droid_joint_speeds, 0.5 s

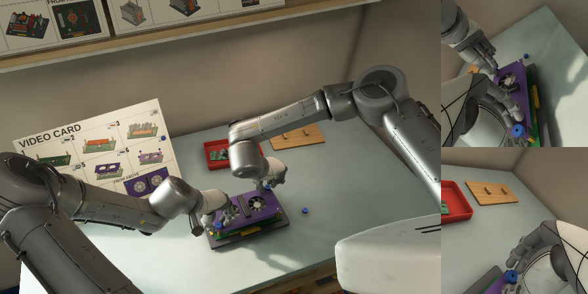R joints 97 28 -105 84 -99 90 -36, 604 -82 905, -1 0 -100, 36 -93 -1, 23, tips 15 31 134, 25 71 135, 7 71 135, -11 43 70. L joints 100 56 -134 116 -7 -2 97, 526 97 905, -1 0 -100, -35 94 0, 22, tips 15 -32 134, 26 -70 135, 7 -70 135, -11 -43 68. Torso joints 729. Base. Camera 33 223 1734, 67 -19 -72, -31 -95 -3

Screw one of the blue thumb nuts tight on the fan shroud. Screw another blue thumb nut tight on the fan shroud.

[0.14, 0.46, -0.23, 0.71, -0.87, -1.18, -1.30, 0.77, 0.000, -0.003, 0.002, 0.000, 0.000, 0.000, 0.000, 0.000, 0.000, 0.000, 0.000, 0.002, -0.11, -0.31, 0.30, 0.59, 1.14, -2.13, 1.17, 0.78, 0.000, 0.000, 0.000, 0.000, -0.002, 0.001, 0.000, 0.000, 0.000, 0.000, 0.000, 0.002, 0.002, 0.000, 0.000, 0.000]
